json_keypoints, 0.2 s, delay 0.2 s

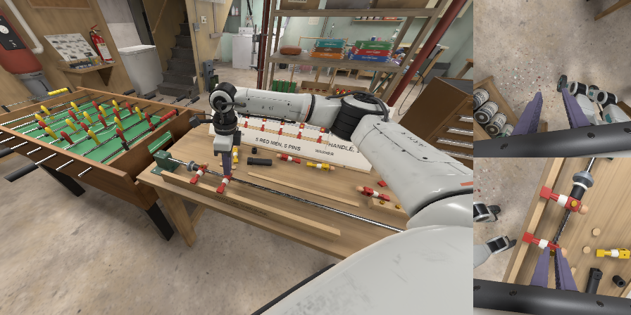R 514 -171 943, 0 0 -100, 85 -52 0, 12. L 239 418 965, -12 -5 -99, 47 -88 -1, 42. Base. Head -25 42. Camera 145 -35 1353, 68 -31 -67, -42 -91 0
{"right": {"points": [514.4, -171.2, 1062.5, 501.0, -162.6, 942.5, 527.9, -179.2, 942.5]}, "left": {"points": [253.2, 424.8, 1084.1, 253.1, 390.9, 964.9, 224.3, 445.6, 965.4]}, "base": [0.0, 0.0, 0.000], "head": [-0.435, 0.732]}

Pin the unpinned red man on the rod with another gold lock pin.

{"right": {"points": [517.0, -171.1, 1044.3, 507.2, -165.9, 924.4, 524.2, -176.6, 924.2]}, "left": {"points": [253.5, 424.6, 1084.1, 253.5, 390.7, 964.8, 224.7, 445.5, 965.4]}, "base": [-0.1, 0.0, 0.000]}
